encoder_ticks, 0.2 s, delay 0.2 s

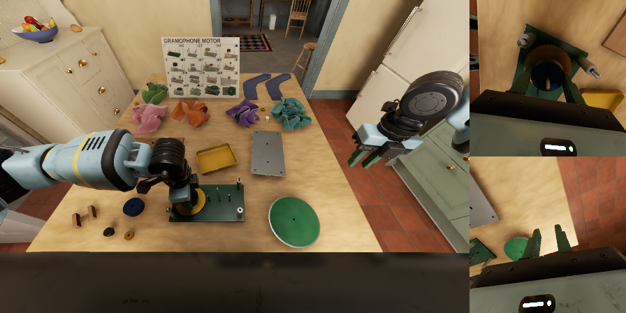R joints 119 69 -94 114 92 -90 54, 442 -359 165, 0 0 -100, -16 -99 0, 28. L joints 99 41 -93 123 -107 86 3, 387 149 50, 1 1 -100, 99 17 1, 59. Torso joints 429. Base. Head 0 52. Camera 177 0 531, 62 0 -79, 0 -100 0
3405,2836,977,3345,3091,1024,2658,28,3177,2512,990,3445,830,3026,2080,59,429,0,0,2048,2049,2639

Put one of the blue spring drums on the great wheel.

3404,2836,977,3345,3091,1024,2658,28,3160,2509,980,3435,807,3013,2077,53,429,0,0,2048,2050,2639
